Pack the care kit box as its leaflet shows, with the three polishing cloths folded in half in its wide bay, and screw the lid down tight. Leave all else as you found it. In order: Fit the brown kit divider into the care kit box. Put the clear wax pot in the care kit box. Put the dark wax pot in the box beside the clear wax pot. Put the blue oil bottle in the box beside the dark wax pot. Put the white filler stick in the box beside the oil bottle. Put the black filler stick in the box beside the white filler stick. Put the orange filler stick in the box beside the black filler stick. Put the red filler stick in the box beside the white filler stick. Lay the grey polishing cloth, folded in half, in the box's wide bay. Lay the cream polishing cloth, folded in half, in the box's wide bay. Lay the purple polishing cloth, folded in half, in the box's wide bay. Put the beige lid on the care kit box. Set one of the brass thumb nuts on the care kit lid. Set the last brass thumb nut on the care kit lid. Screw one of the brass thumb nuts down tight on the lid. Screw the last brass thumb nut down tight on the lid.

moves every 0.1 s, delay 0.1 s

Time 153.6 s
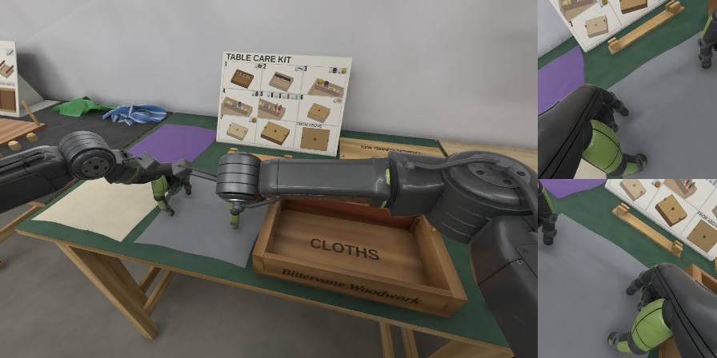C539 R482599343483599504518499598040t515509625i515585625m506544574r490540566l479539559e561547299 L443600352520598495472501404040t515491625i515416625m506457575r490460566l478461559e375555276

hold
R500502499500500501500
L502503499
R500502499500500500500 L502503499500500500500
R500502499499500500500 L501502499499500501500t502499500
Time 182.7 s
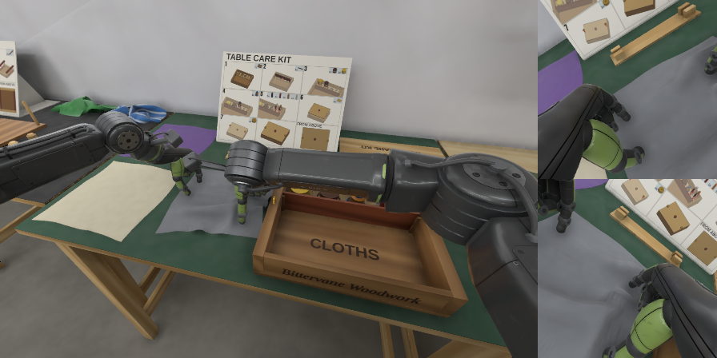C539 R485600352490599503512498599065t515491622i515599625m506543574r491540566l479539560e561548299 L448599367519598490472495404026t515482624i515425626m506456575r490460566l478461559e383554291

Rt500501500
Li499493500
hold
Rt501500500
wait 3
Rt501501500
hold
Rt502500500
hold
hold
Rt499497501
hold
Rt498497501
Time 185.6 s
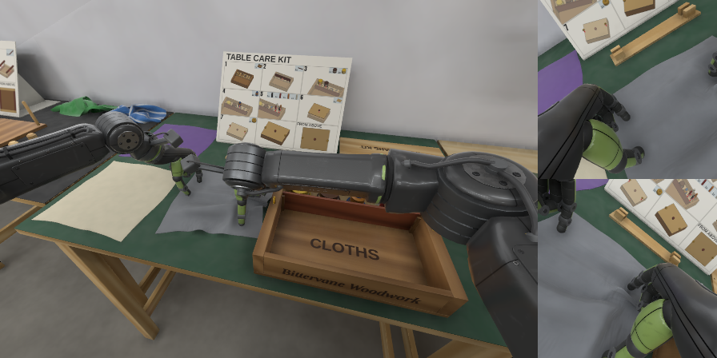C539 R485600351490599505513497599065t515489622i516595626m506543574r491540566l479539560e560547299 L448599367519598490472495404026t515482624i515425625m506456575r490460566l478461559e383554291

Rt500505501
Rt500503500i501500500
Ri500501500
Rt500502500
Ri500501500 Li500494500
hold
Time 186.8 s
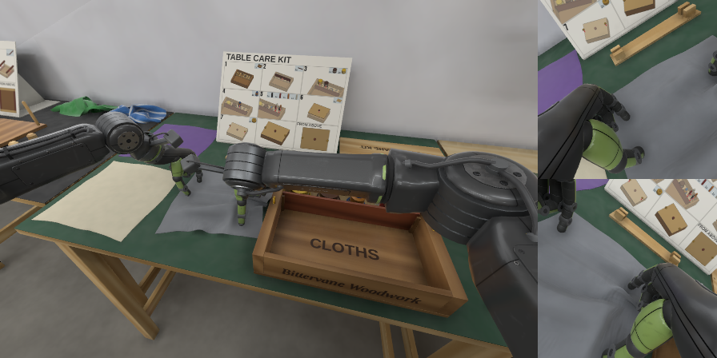C539 R485600351490599505512497599065t515490623i516597626m506543574r491540566l479539560e561547299 L448599367519598489472495404026t515482624i515425625m506456575r490460566l478461559e383554291

R498500494i500507498
R498501492
R497501491
R497501490
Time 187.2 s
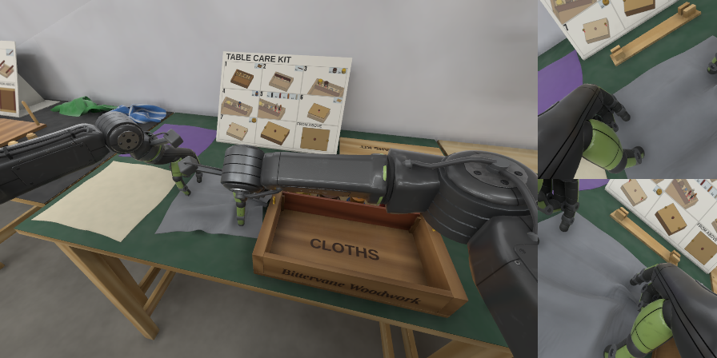C539 R485599349490599505513496599064t514495623i515605624m506543574r491540566l479539560e560547299 L448599367519598489472495404026t515482624i515425625m506456575r490460566l478461559e383554291

R497501489t502496499
R497501489
R497501490t503496499
R497501491t502496500
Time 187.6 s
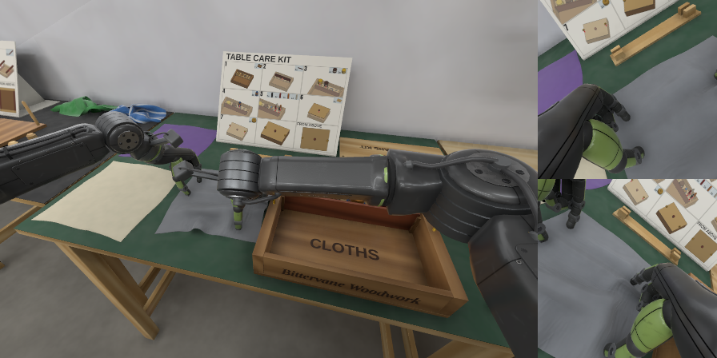C539 R484599345490599505513496599063t515496623i515605623m506543574r491540566l479539560e560546299 L448599367519598489472495404026t515482624i515425625m506456575r490460566l478461559e383554291

R497501491
hold
hold
R499501497
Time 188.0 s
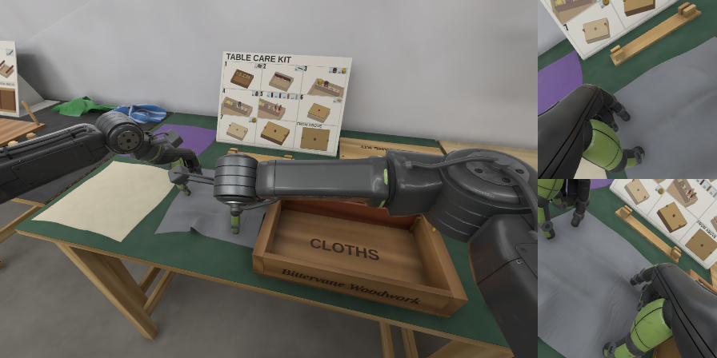C539 R483599343490599505513496599062t516497624i515605623m506543574r491540566l479539560e560546299 L448599367519598489472495404026t515482624i515425625m506456575r490460566l478461559e383554291

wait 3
Li500494501
hold
hold
Rt500497499
R500501498
Li499494500
hold
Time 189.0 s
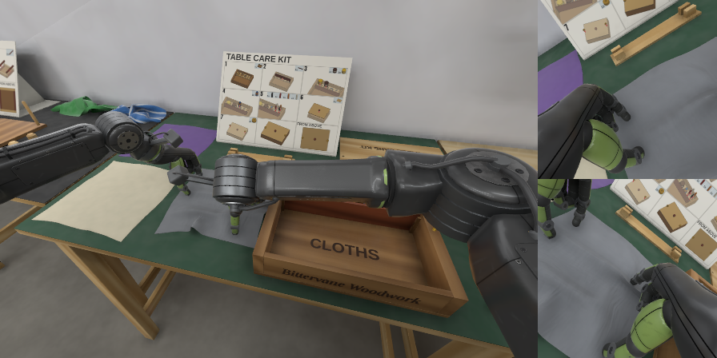C539 R483599343490599505513496599064t517496623i515605623m506543574r491540566l479539560e560546299 L448599367519598490472495404026t515482624i515425626m506456575r490460566l478461559e383554291

hold
hold
hold
Li499493501
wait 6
Rt501497500
hold
Li499493500
hold
hold
Rt501496499 Li498493500
hold
hold
hold
Li499493500
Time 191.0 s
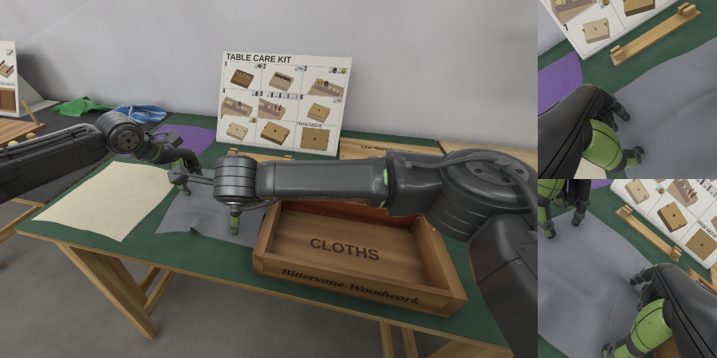C539 R483599343490599505513496599064t517495623i515605623m506543574r491540566l479539560e560546299 L448599367519598489472495404026t515482624i515425625m506456575r490460566l478461559e383554291

hold
hold
hold
hold
Rt502497499
hold
hold
hold
Rt501497500 Li500494501
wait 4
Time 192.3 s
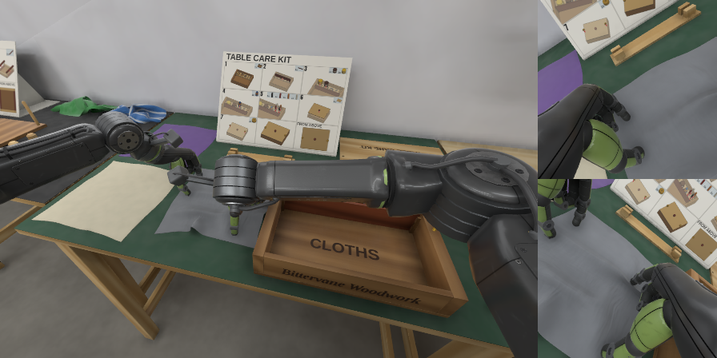C539 R483599343490599505513496599065t518494623i515605623m506543574r491540566l479539560e560546299 L448599367519598490472495404026t515482624i515425625m506456575r490460566l478461559e383554291

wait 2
R500499498t498509503i499488502 L501501499
R500497499t497517502i499481502e498506501 L501500499
R500495500t498514501e500509501 L500498498i499494501
R501493501500500500500t498508499i500487500e499507501 L500497498501500500500
R503492504t499505499i500489500 L500496497
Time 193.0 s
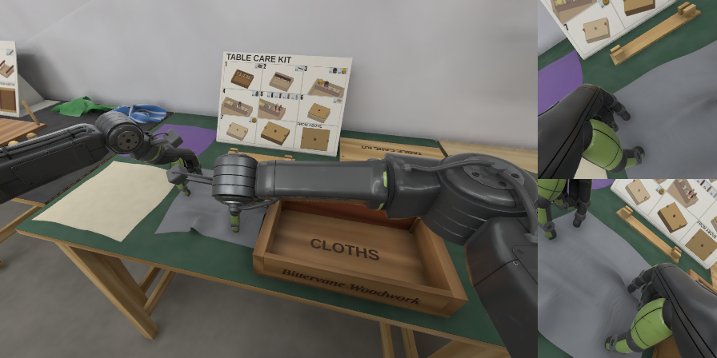C539 R483599342490599505513496599044t516507626i515589625m506543574r491540566l479539560e560548299 L448599367519598489472495404027t515482624i515423626m506456575r490460566l478461559e383553291

R503494506t499509499i500489500 L500496495i500501500
R503495507500500501500t500507500i501494500 L500496494i500505499
R503497508499500501500t502521497i503480497m500500497r500500497l500500498 L500497494501500500500
R503499509t500502500i500498500m500501500r499500500l501500500 L499498494i500504499
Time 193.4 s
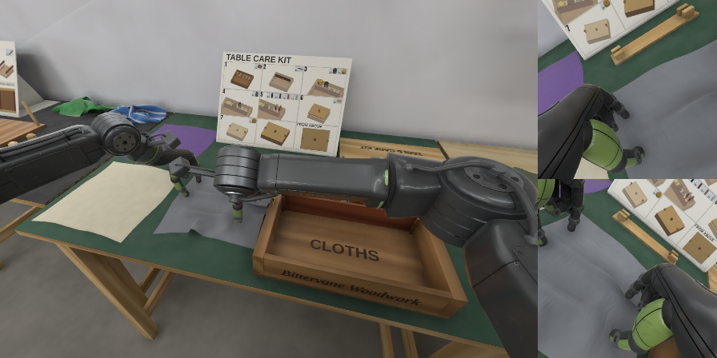C538 R483599346490599504513497599030t515515624i515577625m506543574r491540566l479539560e560551300 L447601367519598490472496404028t515482624i515421626m506456575r490460566l478461559e382555291

R503499509t500501500i500497500l501500500 L499499493501500500500
R503499508t499494501i498508501m500500502l500500501 L499499494
R503499508500500500500 L500498494501500500500
R503499509 L500498494
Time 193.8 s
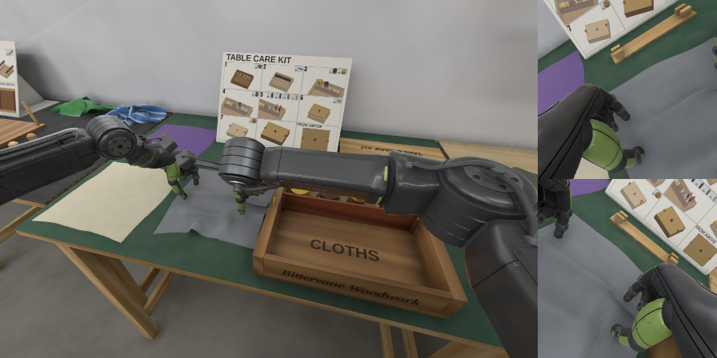C538 R484599351490599503513498599023t515520624i516572625m506544574r490540566l479539559e560551300 L446601365519598492472497404026t515482624i515424625m506456575r490460566l478461559e380556289

R503499509499500500500 L499499494501500500500
R503501507i500501500 L499499494
R503502506 L500499494
R502504505 L500500495
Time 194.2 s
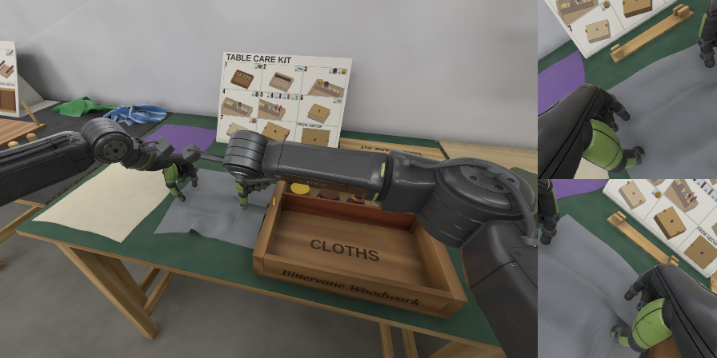C538 R485599355490599502513499599025t515519624i515575625m506543575r490540566l478539560e560551300 L446600362519598493472498404026t515482624i515424625m506456575r490460566l478461559e379556286

R501504503 L500502497
R501503501
R501502501 L501501499
hold
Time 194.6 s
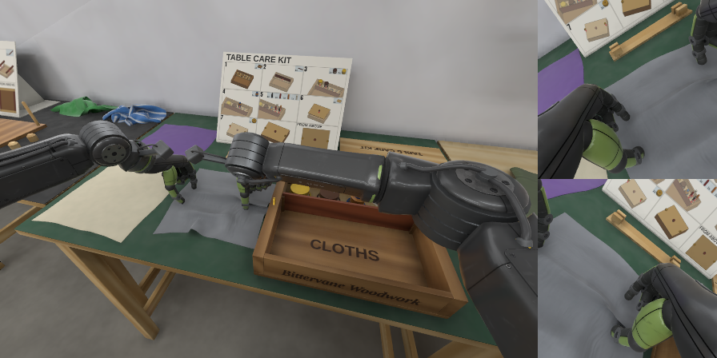C538 R486601357490599502512499599025t515519624i515575625m506543575r490540566l478539560e559553300 L446601361519598493472498404026t515482624i515424625m506456575r490460566l478461559e379556286

hold
R501499498
hold
hold
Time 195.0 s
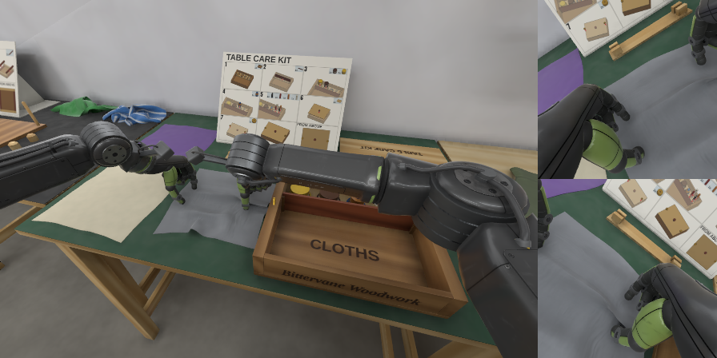C538 R486601357490599502513499599025t515519624i515575625m506543575r490540566l478539560e559553300 L446602361519598493472498404026t515482624i515424625m506456575r490460566l478461559e379556286

R501500499
R501501499
R500501499
hold
R501502499
hold
Rt501500500
R500501499
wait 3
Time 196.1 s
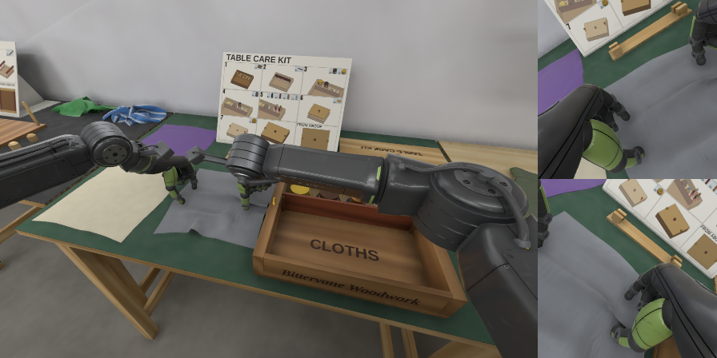C538 R486602357490599502513499599026t515518624i515575625m506543575r490540566l478539560e559553301 L446602362519598493472498404026t515482624i515424625m506456575r490460566l478461559e379556286

L500498499501500500500
R501501499500500500500
hold
R500501499499500501500 L501499499
hold
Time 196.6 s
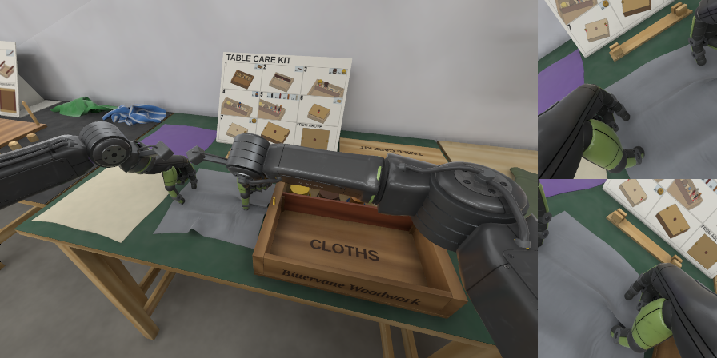C538 R486602357490599502512500599026t515518624i515575625m506543575r490540566l478539560e559553301 L446601362519598494472499404026t515482624i515424625m506456575r490460566l478461559e378556286

R500502499500500500500
hold
hold
R501501499t501486500i500514500
Rt501481500i501519500
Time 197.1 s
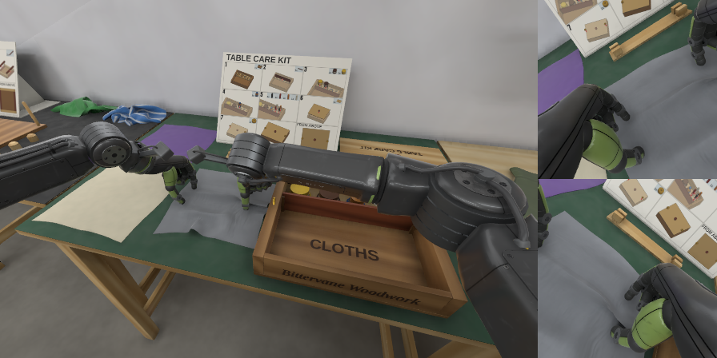C538 R486602358489599501513500599026t515518624i515575625m506543575r490540566l478539560e559553301 L446602362519598494472499404026t515482624i515424625m506456575r490460566l478461559e378556286

Rt501479499i501522499
R501501499t500489500i501519499
Rt499500500
Ri500501500
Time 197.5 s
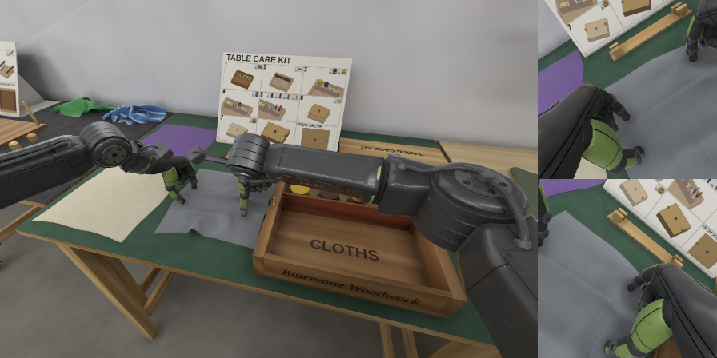C538 R486602357490599501512500599055t516499624i516594625m506543575r490540566l478539560e559553301 L446602362519598493472499404026t515482624i515424625m506456575r490460566l478461559e379556286

Rt499513500i499484501m500500498r500500499l501500499
R500501499t500526500i500470500m500500497r500500497l501500497
Rt501537496i502460496m500500497
Rt501528497i502470496m500500497r500500497
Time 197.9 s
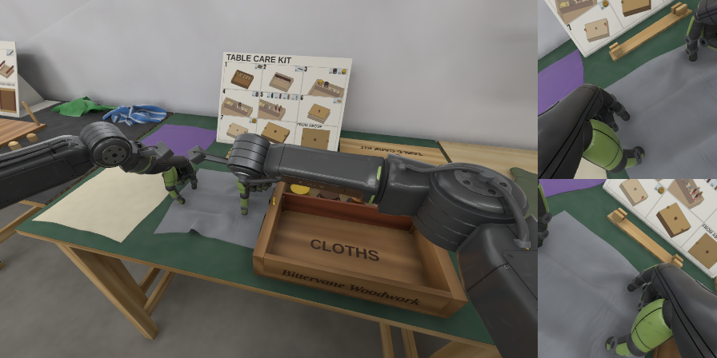C538 R486602357489599501513500599044t515507625i515588625m506544573r490540565l479539559e559553301 L446602362519598493472499404026t515482624i515424625m506456575r490460566l478461559e379556286

R501502499t501520496i502483496m500500497r500500497l501501497
Rt499489501i498517503m500500502r500500502l500500502
Rt499469502i498531504m500500502r500500502l500500502
Rt498463501r500499503l500500502
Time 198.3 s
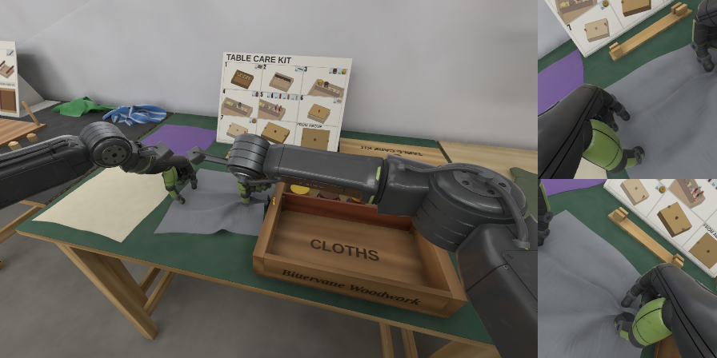C538 R486602357489599501512500599007t516531622i517561623m506543570r490540562l479540556e559553301 L446602362519598493472499404026t515482624i515424625m506456575r490460566l478461559e379556286

Rt499466498i499525500m500500502r500500502l500500502
Rt499484497i499521498m500500502
Rt500503500i499518498
Rt500511501i499513498
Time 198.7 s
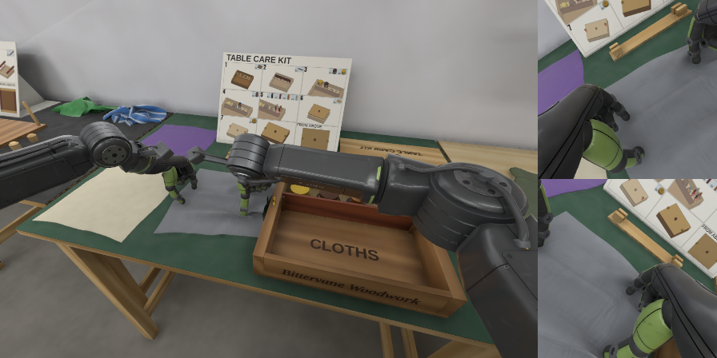C538 R486602357489599501512500599058t515492623i515588625m506543573r490540565l478539559e559553301 L446601362519598494472499404026t515482624i515424625m506456575r490460566l478461559e379556286

Rt500510502
Rt500507501i500504499
Rt500507501i500499501
Rt500508501i501492502
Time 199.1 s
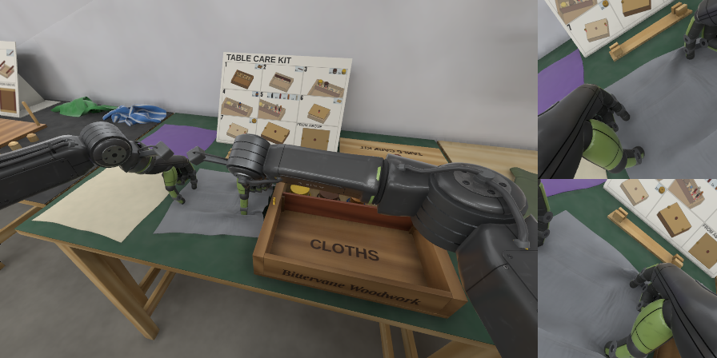C538 R486602357489599501512500599058t515498624i514600624m506543574r490540566l478539560e559553301 L446602362519598493472499404026t515482624i515424625m506456575r490460566l478461559e379556286

Rt500509501i501490502
Rt500509500i501489501
Ri500491501
Rt500507500i500492500
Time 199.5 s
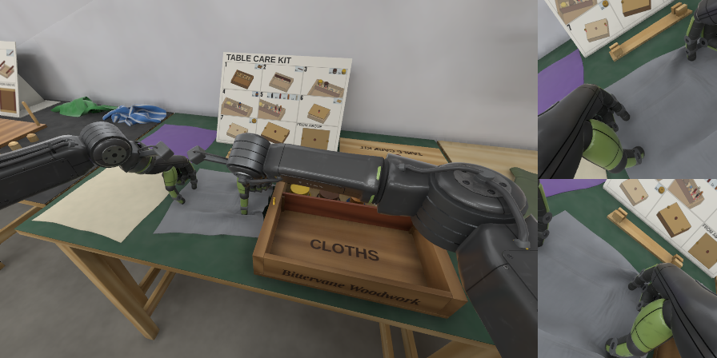C538 R486602357489599501512500599051t515503624i515594625m506543574r490540566l478539560e559553301 L446602362519598493472499404026t515482624i515424625m506456575r490460566l478461559e378556286

Ri500493500
Ri500493500
hold
Ri500495501
Rt500503500i500496501
R501499499 L501498499
R501498498 L501497499
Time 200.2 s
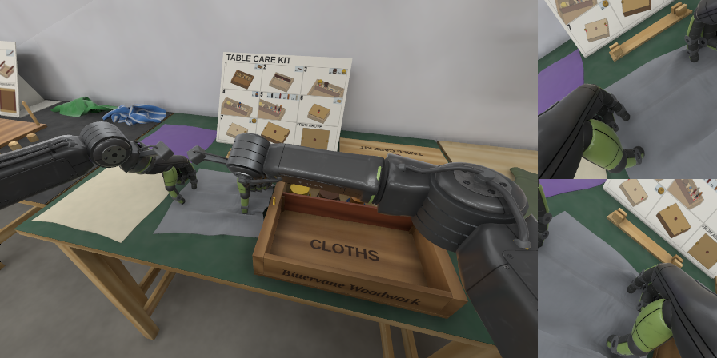C538 R486602358489599501512500599044t515506624i515588625m506543574r490540566l478539560e559553301 L446602362519598493472499404026t515482624i515424625m506456575r490460566l478461559e378556286

R500496498t500499500 L501496499
R500494498t500497500i500499500 L501496499
R500494499t500496500i500502500
Ri500504500
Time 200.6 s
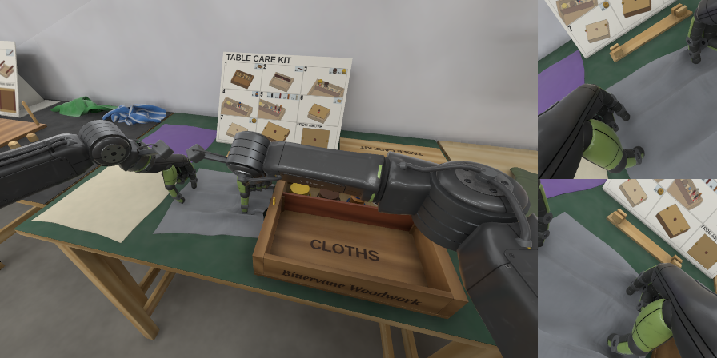C538 R486601357490599501513500599042t515507624i515585626m506543574r490540566l478539560e559552300 L446601361519598493472499404026t515482624i515424625m506456575r490460566l478461559e378556286

hold
hold
Rt500504500i500499499 Lt500497500i500503500
Rt500513500i500490499 Lt500494499i501506499m500500499
R501499498i500489500 Lt500498500i500502500
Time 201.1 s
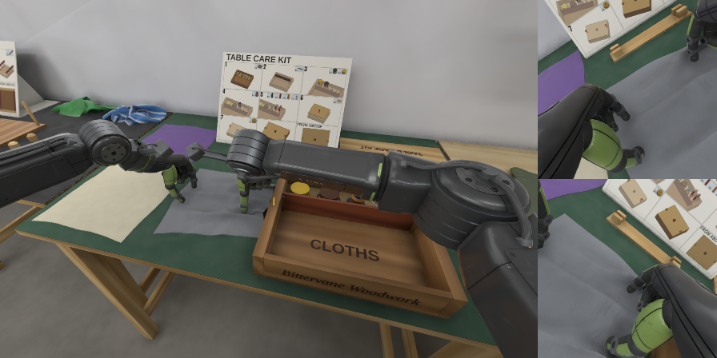C538 R486600357490599501513500599046t515505624i515589626m506543574r490540566l478539560e559552300 L446601362519598493472499404026t515481624i515425625m506456575r490460566l478461559e379556286

Rt500511500i500487500 Lt500492499i501508499r500500499
Rt500505500i500493500 Lt500500501i500500501m500500501r500500501
Rt500505499i500493499m500500499l501500499 Lt500493499i500507499m501500500r500500499
Rt500499500i500498500m500500501l501500500 Lt500502501i499498501m500500501r500500501
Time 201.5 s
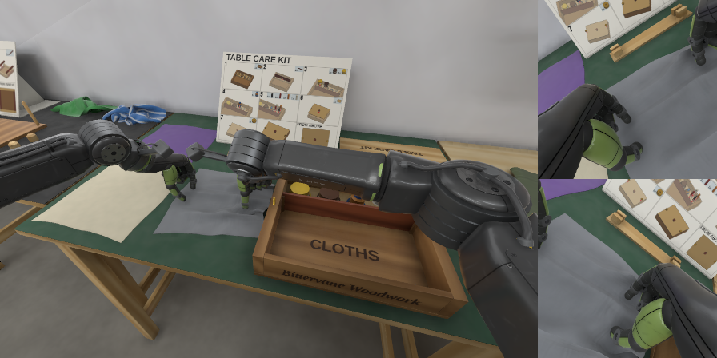C538 R486600357490599501512500599026t515518624i515575625m506543574r490540566l478539560e559552300 L446601362519598493472499404016t515475624i516431625m506456574r490460566l478461559e379556286

Rt500502500i500497500 Lt500502500
Rt500502501m500500501
Rt500511498i501489498m500500499r500500499l500500499 Li500499500
Rt500502500i500499500m500501500r500500501l500500501
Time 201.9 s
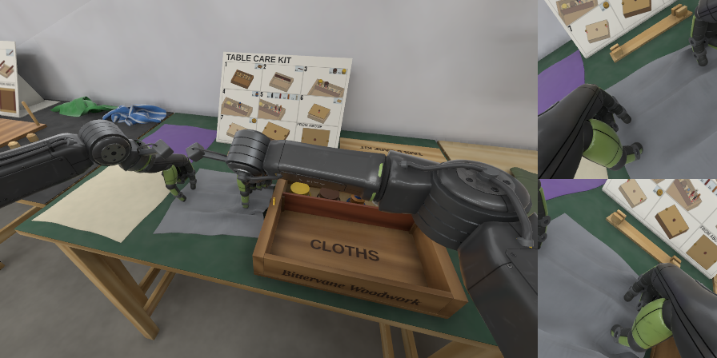C538 R486600357490599501512500599022t515520624i515572625m506543574r490540566l479539559e559552300 L446601362519598493472499404019t515477624i515429626m506457574r490460566l478461559e379556286

Rt500507499i500493499m500500499r500500499l500500499
Rt500497501i499505501m500500501r500500501l500500501
hold
R500498498 L500498499
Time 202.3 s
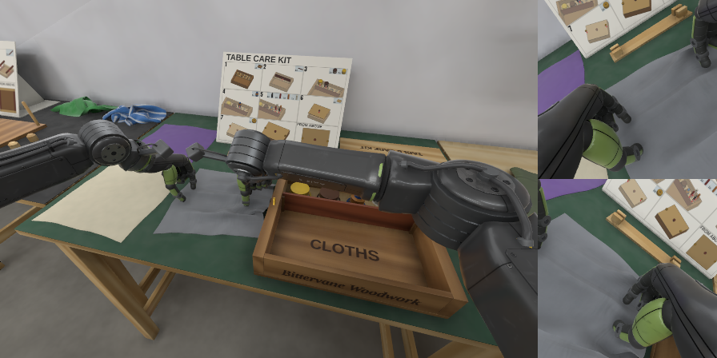C538 R486600357490599501512500599013t515526624i515566625m506543574r490540566l479539559e559552300 L446601362519598493472499404020t515477624i515429626m506456575r490460566l478461559e379556286

R500498497
R500498497t500499500
R501498497
hold
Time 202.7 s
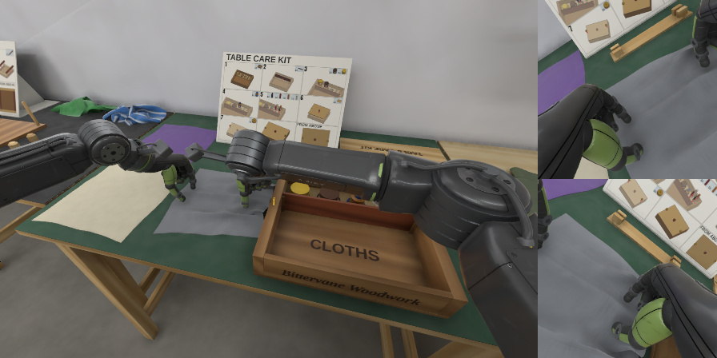C538 R486600356490599501512500599019t515523624i515571625m506543575r490540566l479539560e559552300 L446600362519598493472499404020t515477624i515429626m506456575r490460566l478461559e378556286

R501498498 L501499498500501500500
R501499497
R500499497
hold
